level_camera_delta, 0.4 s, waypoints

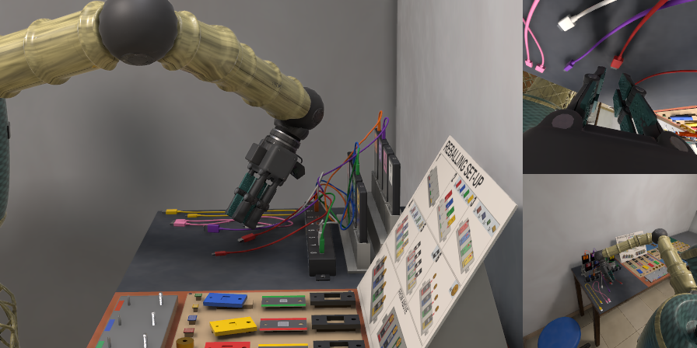R -47 465 1615, -51 84 -21, 38 0 -92, 25. Base. Camera 521, -1 23 97, 100 3 0

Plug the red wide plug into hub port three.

R500522498500502500501 B500500500
